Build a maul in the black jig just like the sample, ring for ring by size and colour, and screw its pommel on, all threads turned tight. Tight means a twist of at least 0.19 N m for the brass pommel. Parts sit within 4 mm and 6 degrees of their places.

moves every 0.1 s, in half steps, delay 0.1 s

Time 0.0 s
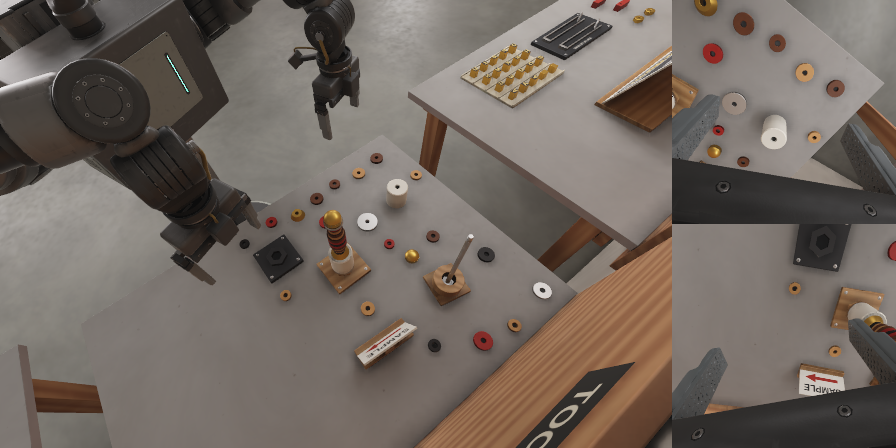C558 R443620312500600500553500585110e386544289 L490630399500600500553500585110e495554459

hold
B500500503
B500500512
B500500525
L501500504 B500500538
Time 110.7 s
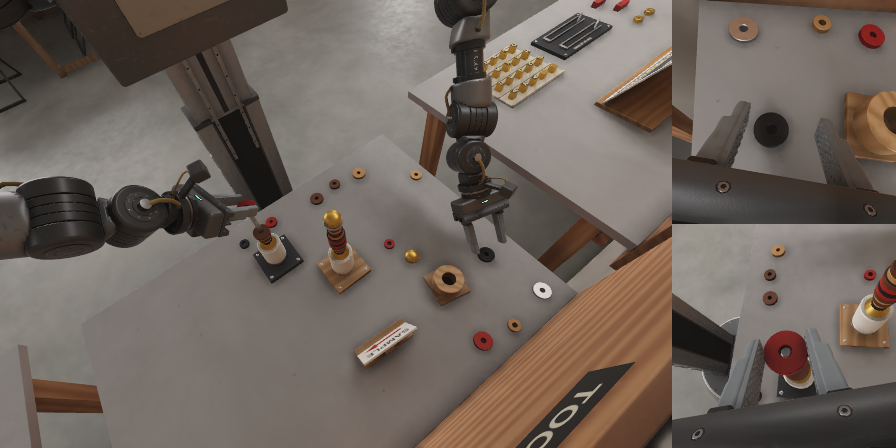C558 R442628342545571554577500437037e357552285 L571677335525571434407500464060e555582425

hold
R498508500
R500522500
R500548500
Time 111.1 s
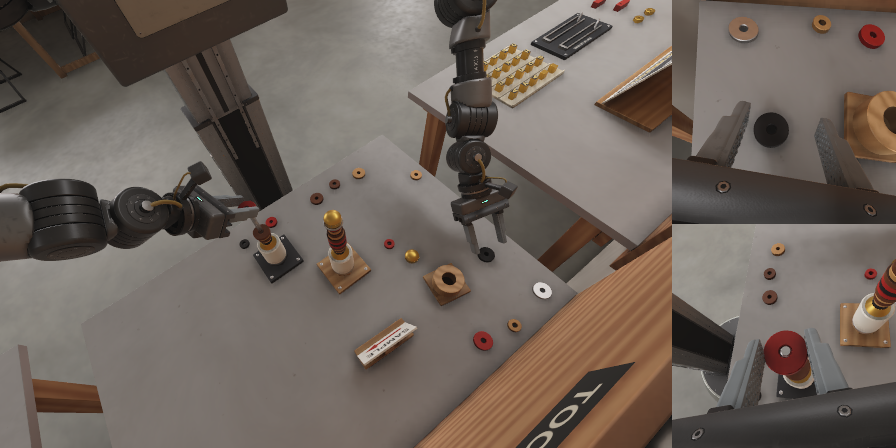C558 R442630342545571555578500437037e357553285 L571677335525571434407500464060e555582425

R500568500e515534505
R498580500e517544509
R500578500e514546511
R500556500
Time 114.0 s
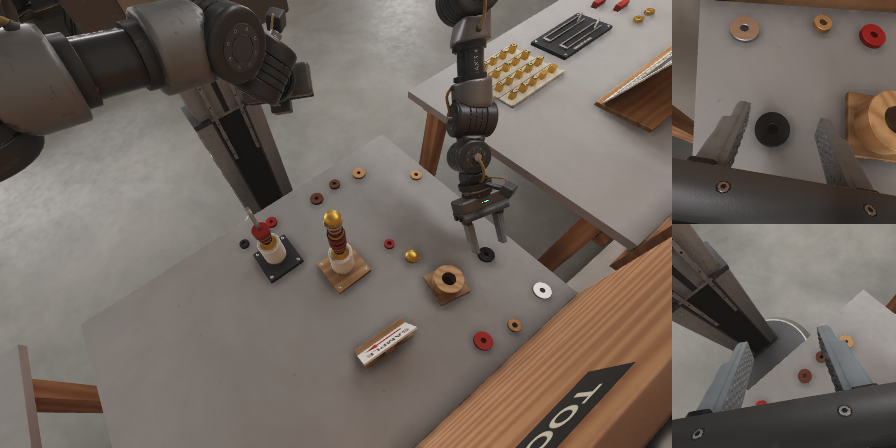C558 R466600387493571570600500510059e422532299 L571677336525571434407500464060e555581425

R500500500500500500500
hold
R500500500
R498496489500504500500
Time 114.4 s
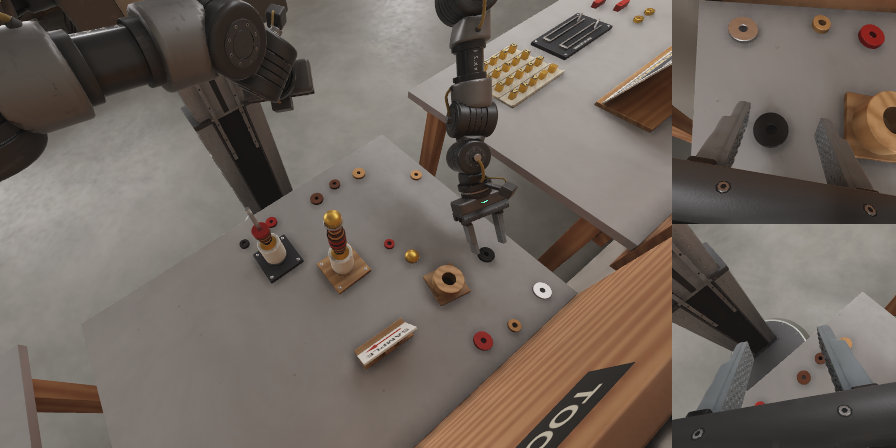C558 R466600388493571570600500510059e423532300 L571677335525571434407500464060e555581425

R497492475500510500500
R494494448500520500500
R490498423500530500500
R487506398500544500500
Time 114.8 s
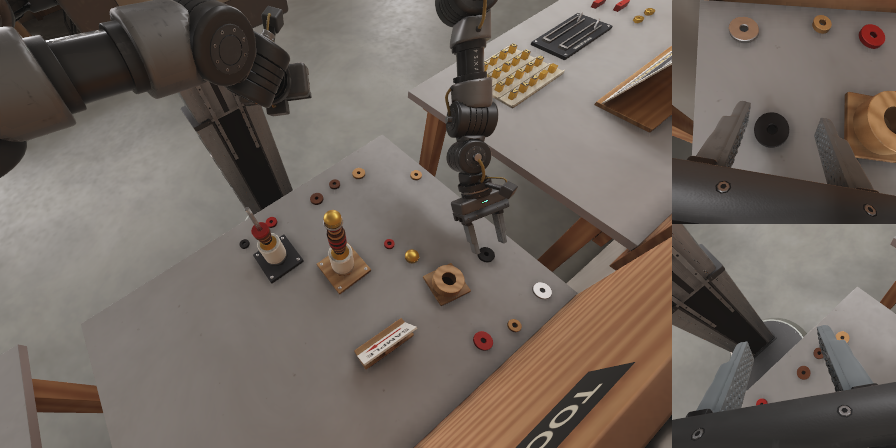C558 R466599382498571570600500503059e417532296 L571677336525571434407500464060e555581425

R485510385500554500500
R486514381500560500500
R489514386500562500500
R490516392500562500500e382518480
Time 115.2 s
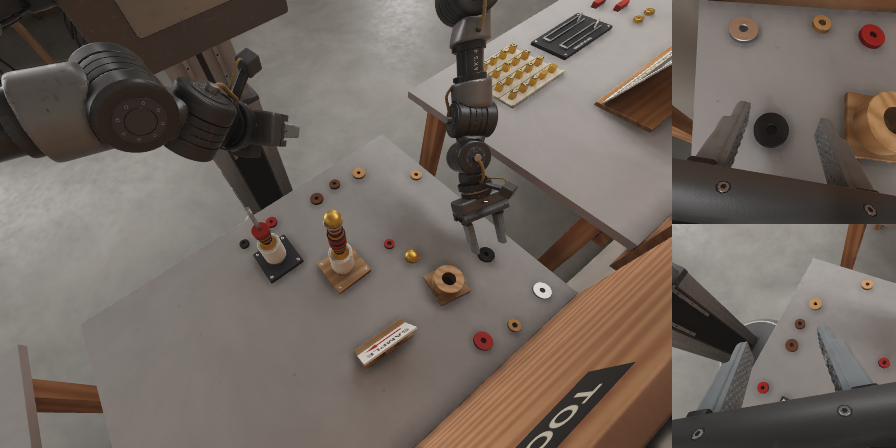C558 R463601359523571567594500466059e392535286 L571677335525571434407500464060e555581425

R492516395500562500500e394512488
R490516394500562500500
R488516394500562500500
R486518391498562500500
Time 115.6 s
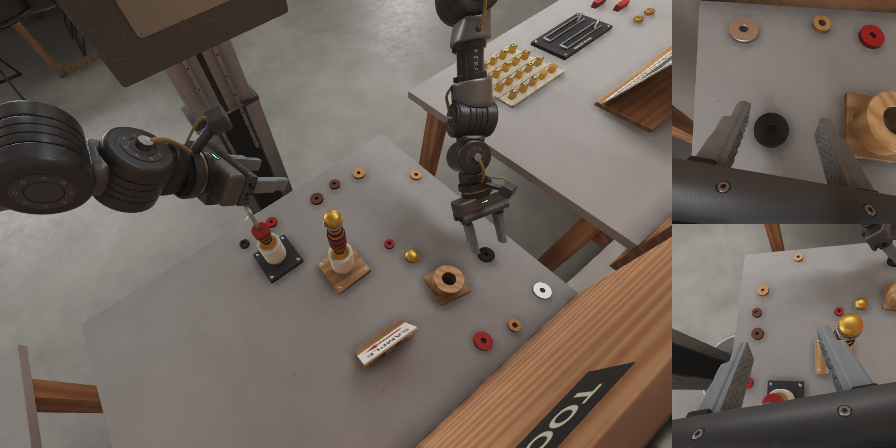C558 R461604337550571550570500429059e368538283 L571677335525571434407500464060e555581425

R486516390498562500500
R487518388500564500500
R485520385500562500500
R482522381498560500500e460506509
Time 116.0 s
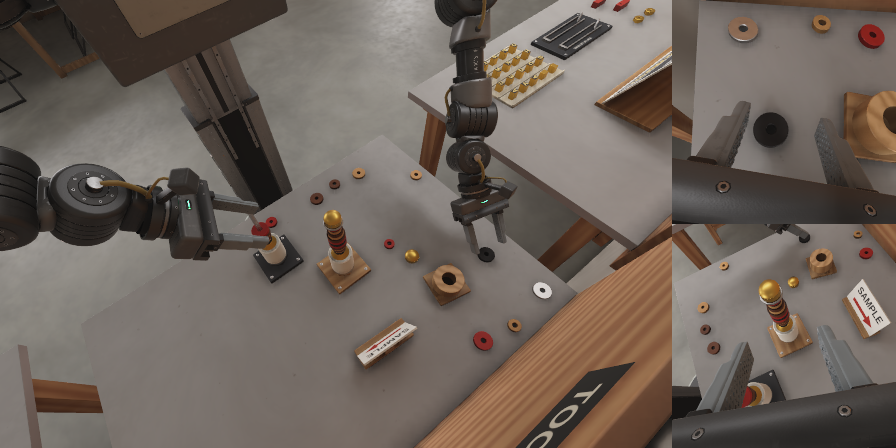C558 R458608313567571522531501405059e353542285 L571677335525571434407500464060e555581425

R479524376498560500500
R479522386500550500500
R481520405500540500500
R488518435500526500500
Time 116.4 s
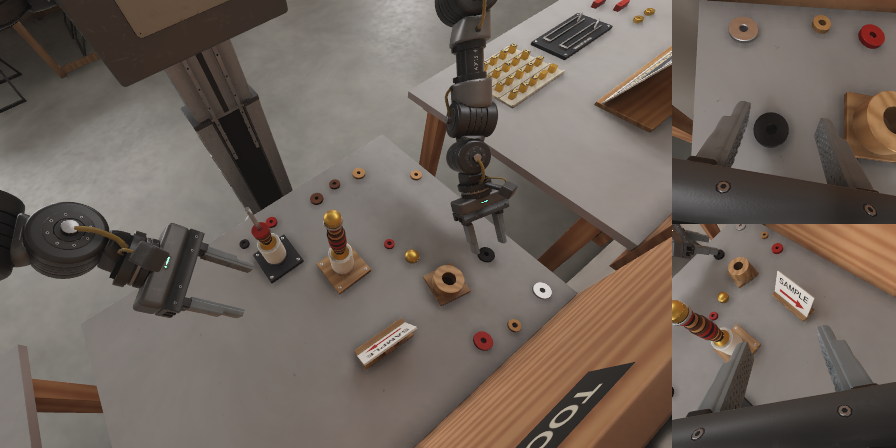C558 R454612289570571493490500400059e345544286 L571677335525571434407500464060e555581425

R493514462498514500500
R497506483498506500500
R499502496
R500500500
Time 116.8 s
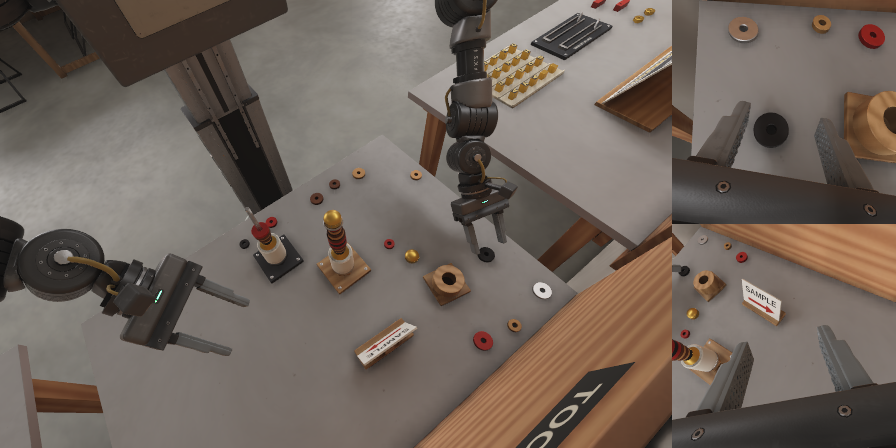C558 R452615279569571484477500403059e344546287 L571677335525571434407500464060e555581425

hold
L500502500
L504508499
L509516496
L511534496
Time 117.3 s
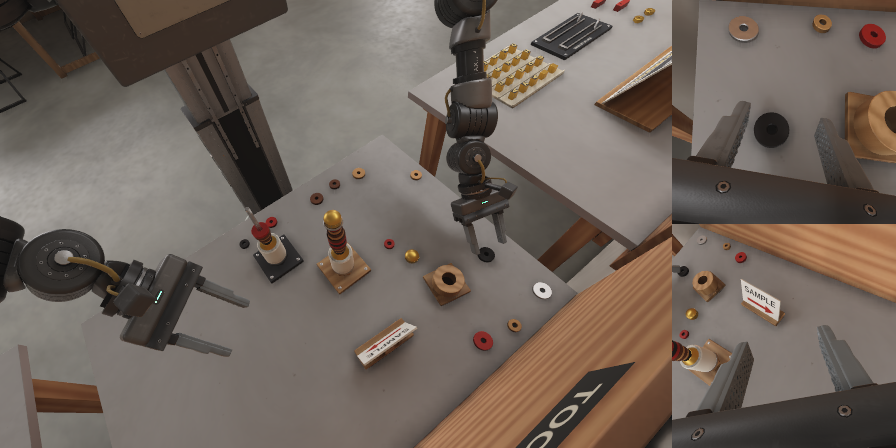C558 R452615278569571484477500403059e345546287 L572678335525571434407500464060e554582424

L507548497
L504544499
L502526498500500500460
L500512500500500500460
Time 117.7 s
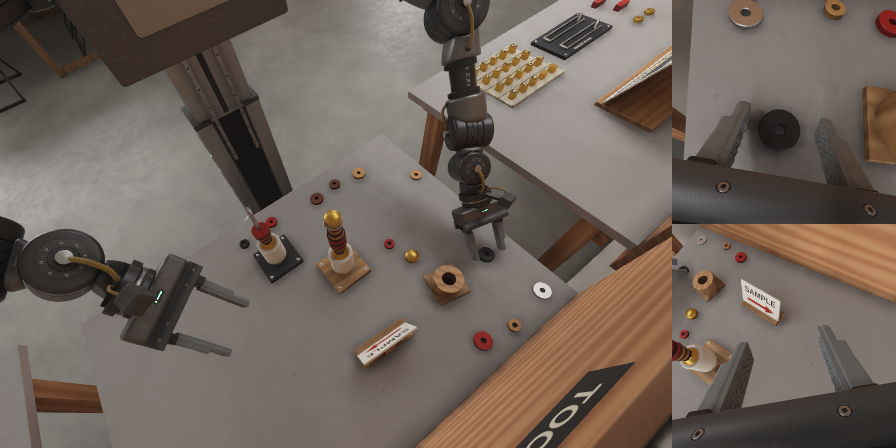C558 R452615278569571484477500403059e345546287 L573686335525571434406500465060e549588421

L500504502500500500460
L500500502500500500460
L500500500500500500490
L500500500500500500490
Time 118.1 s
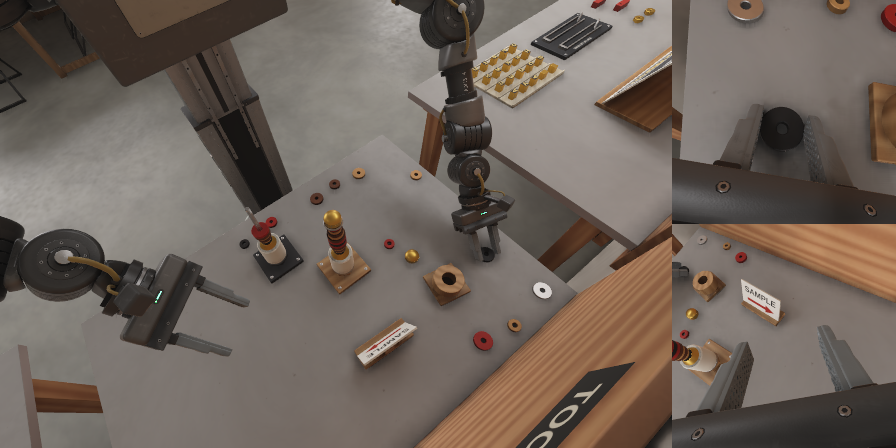C558 R452615279569571484477500403059e345546287 L573688335525571434406500465038e548590420

L498496500500500500490
L496484501500502500500
L492464500500504500500
L473434505500510500500
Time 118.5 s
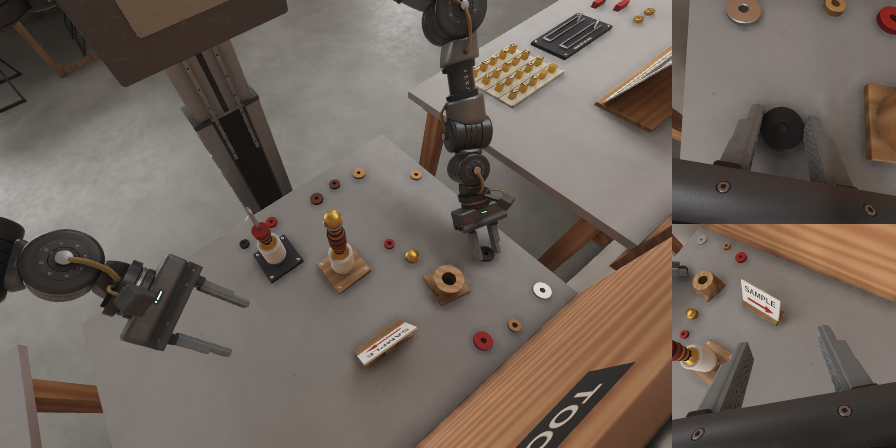C558 R452615278569571484477500403059e345546287 L573686335524571434406500465038e549589421

L448410506500516500500
L422404512500522500500
L404406514500526500500
L391414516500528502500
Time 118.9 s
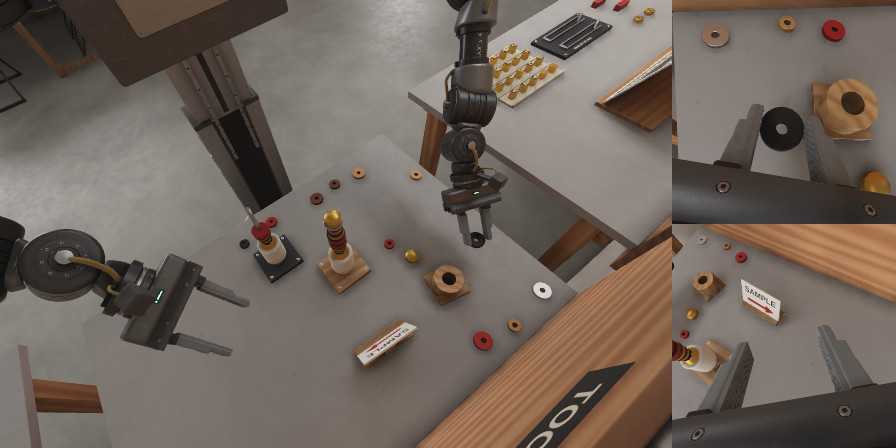C558 R453615279569571484477500403059e345546287 L560668336517571431403501477038e559576428

L387420517500530502500e525448519
L381426516500532500500
L377432515500532500500
L375436517500532502500
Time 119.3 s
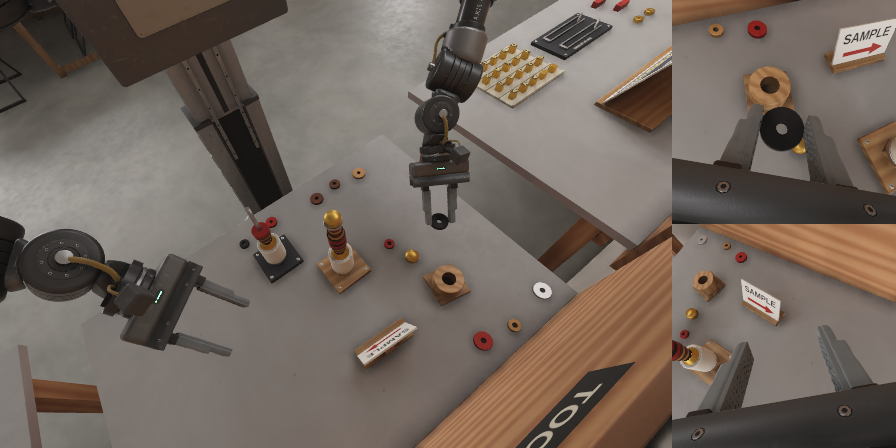C558 R452615279569571484477500403059e345546287 L537651340502571429400501498038e564565433

L372438518502534502500
L370442518502534500500e502470470
L369446516500534500500e494476456
L369450516500534500500
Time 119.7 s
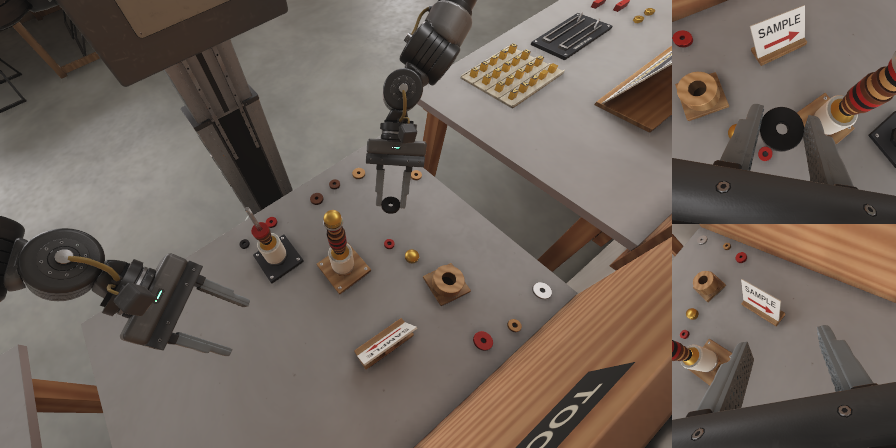C558 R453615279569571484477500403059e345546287 L510638344485571431402500522038e565560430

L367450513500534500500
L367454515500532500500
L367458513500530502500e462482409
L364464511502528502500e451482395
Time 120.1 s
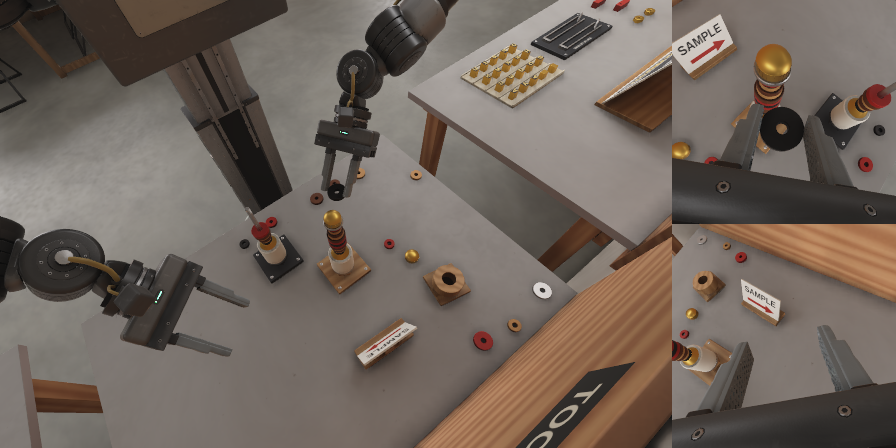C558 R452615279569571484477500403059e345546287 L482628347469571436410501544038e562557417

L366470507502526500500e438482388
L372480500500522500500e425492392
L381490494500520500500e419496401
L415504488500514500500e436504431
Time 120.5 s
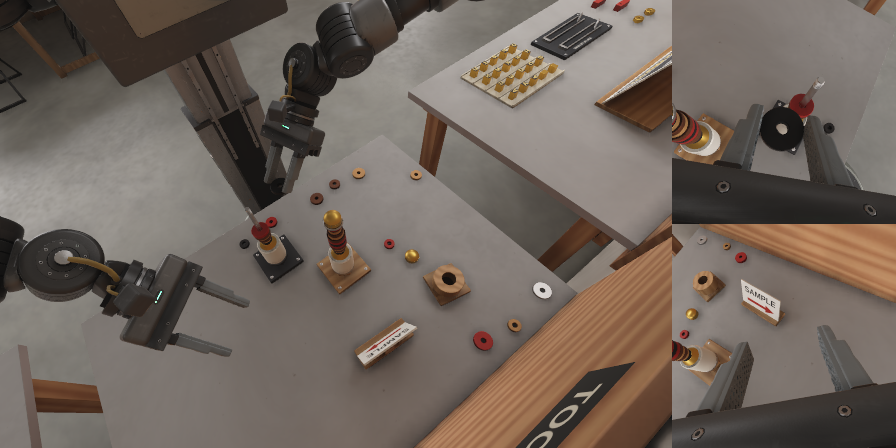C558 R452615278569571484477500403059e345546287 L455623347458571443419500559038e549553395

L452510487500508500500
L481510492
hold
L502500500
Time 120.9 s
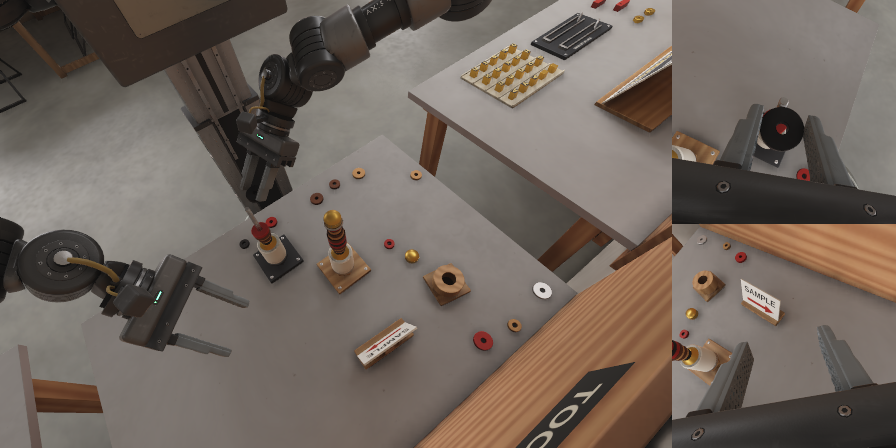C558 R452615278569571484477500403059e345546287 L445625345455571445423500563038e539555384

hold
L496500497
L490500488
L484500479
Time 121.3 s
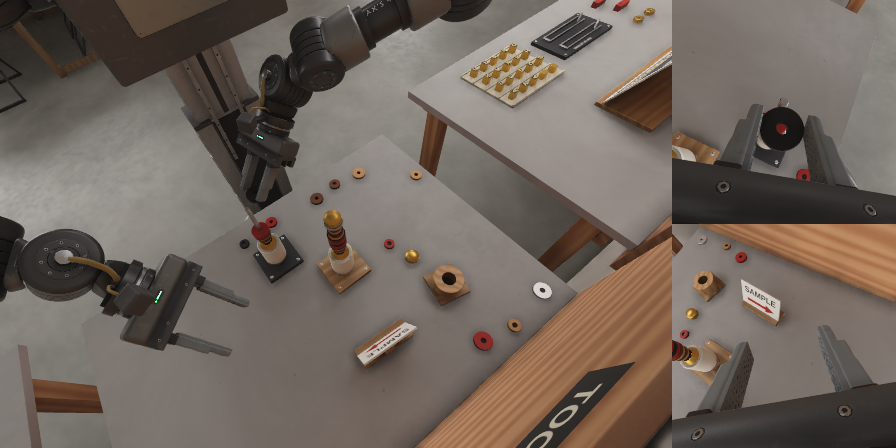C558 R452615279569571484477500403059e345546287 L445625345455571445423500563038e539555384

L481502474
L480504476
L485506483
L492506488
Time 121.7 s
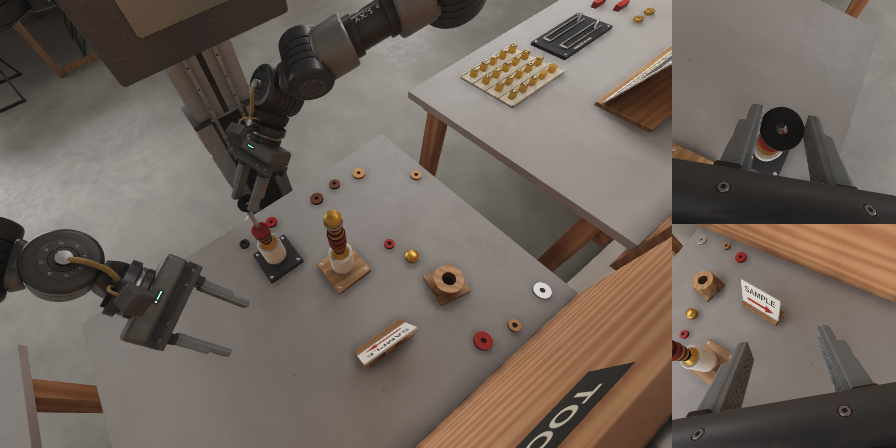C558 R452615278569571484477500403059e345546287 L441625340455571445423500563038e535555381

L497508495
L500508500
L500510502
L500512500
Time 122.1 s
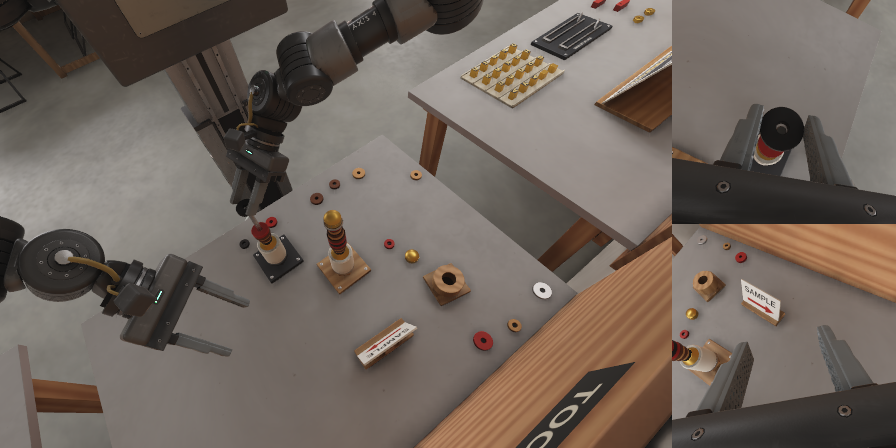C558 R452615279569571484477500403059e345546287 L440627339455571445423500563038e534557380

hold
hold
hold
L500508500
L500520500
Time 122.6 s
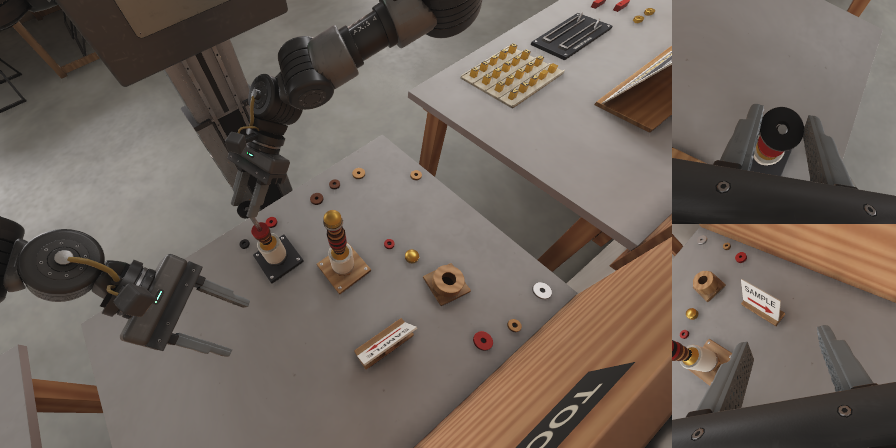C558 R452615279569571484477500403059e345546287 L440628339455571445423500563038e534558381

L500542502
L502562502e499552518
L502572500
L500568500
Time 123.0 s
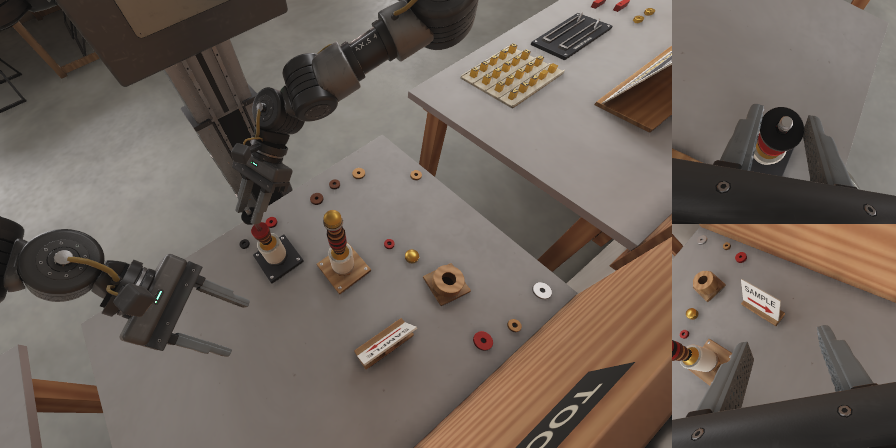C558 R452615279569571484477500403059e345546287 L440637339455571445423500563038e533566383

L500552502
L500530500500500500516
L500512500
hold
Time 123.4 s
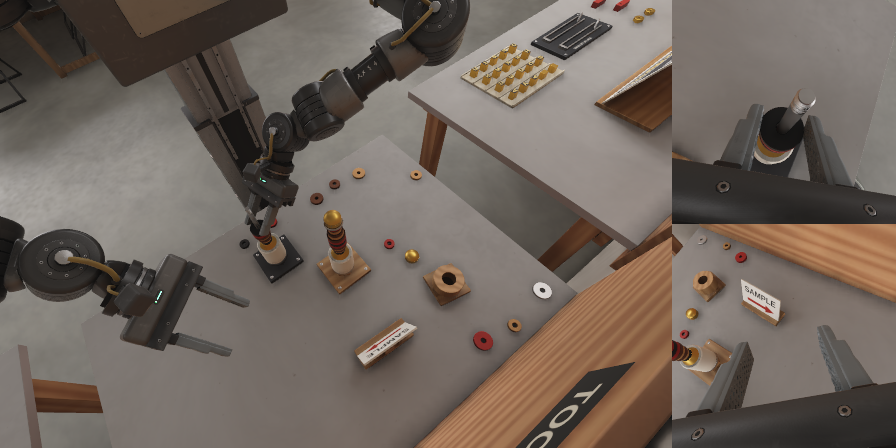C558 R452615279569571484477500403059e345546287 L440648339455571445423500563038e532575386

hold
hold
hold
L500496502500500500506
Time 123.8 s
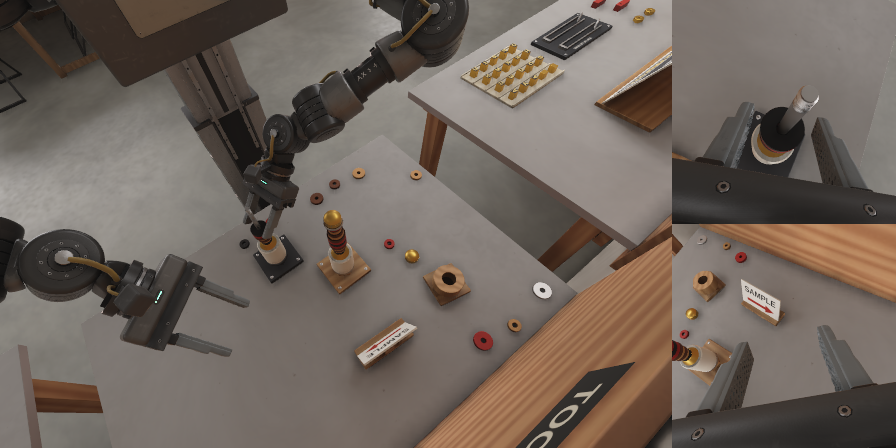C558 R452615278569571484477500403059e345546287 L440648339455571446423500563054e532575387

L505490507
L513480515
L527462528500498500500
L544446537500496500500
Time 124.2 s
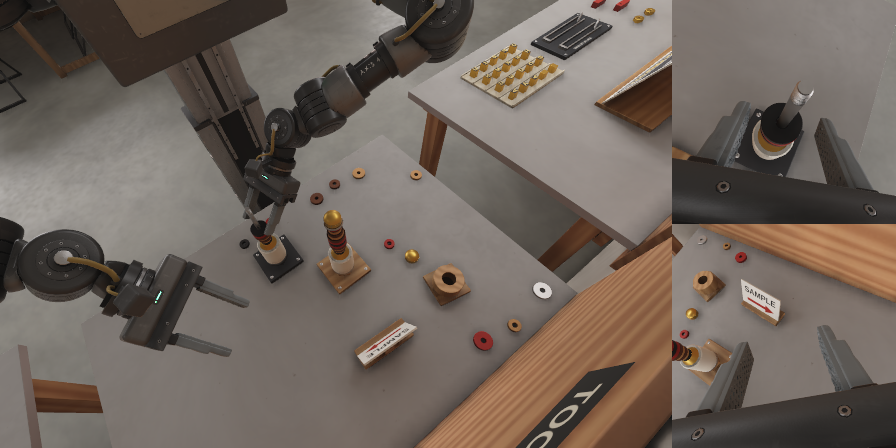C558 R452615278569570484477500403059e345546287 L442645341455571446423500563060e534574387

L575438535500490500500e566444539
L601438525500486500500e579432556
L619442515500482500500e580430570
L628448504500478500500e573434579
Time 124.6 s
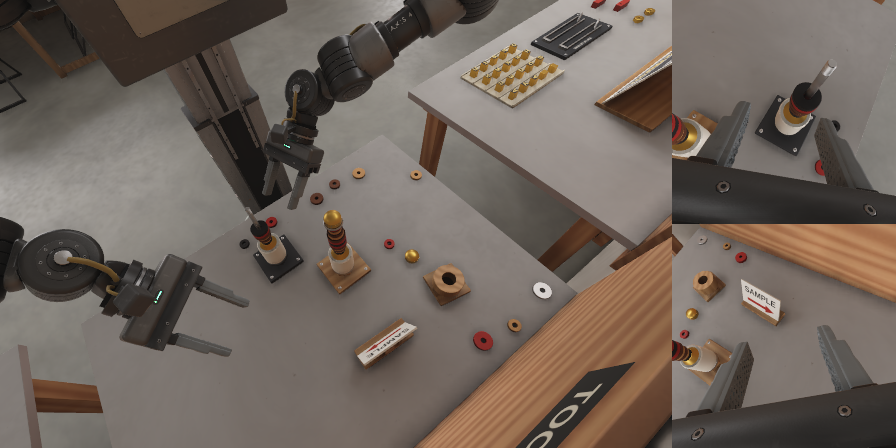C558 R452615279569570484477500403059e345546287 L459632347460571442418500557060e547563395

L631452496500476500500e564432581
L630456492500476500500e553438583
L634460491500474500500e549440587
L634464489500474500500e539444583
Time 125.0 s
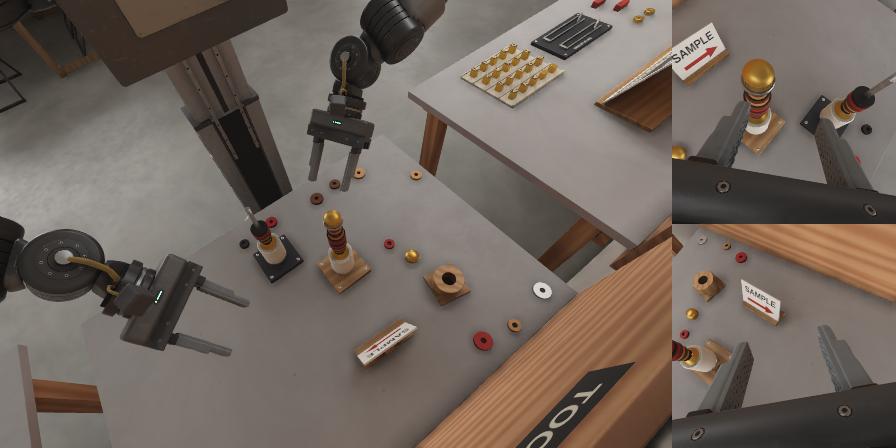C558 R452615279569571484477500403059e345546287 L486622347470571436409500542060e561549413

L635466487500474500500e530448577
L635466485500474500500
L635470485500476498500
L631474484500478498500
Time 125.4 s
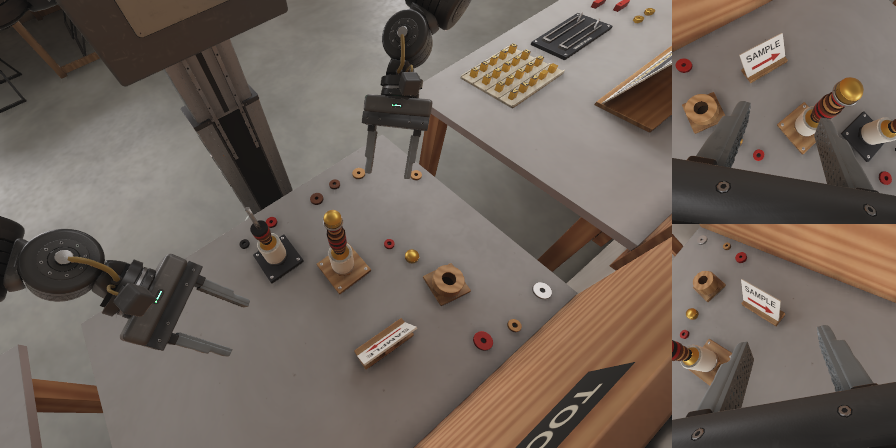C558 R452615279569571484477500403059e345546287 L515615344483571431403499524060e568538430

L615482485500482500500
L596490486500488500500
L565498490500492498500
L540504495
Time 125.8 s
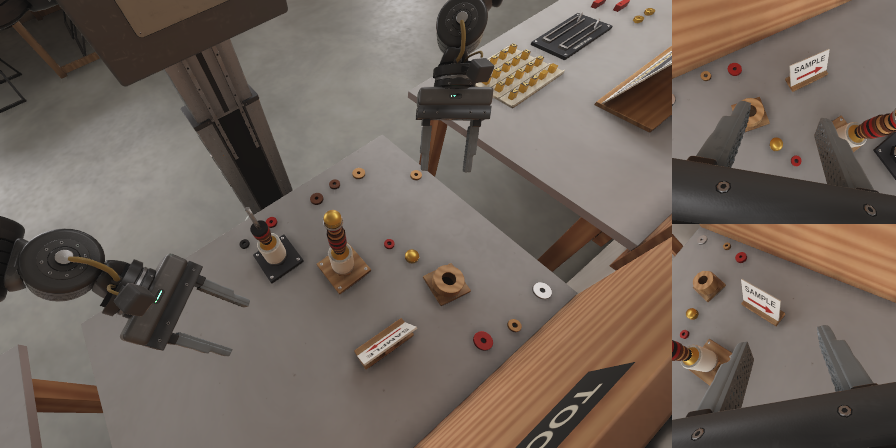C558 R453615279569571484477500403059e345546287 L538612341490571430401500513060e570535440

L516504499500498500500
hold
hold
L498500500
hold
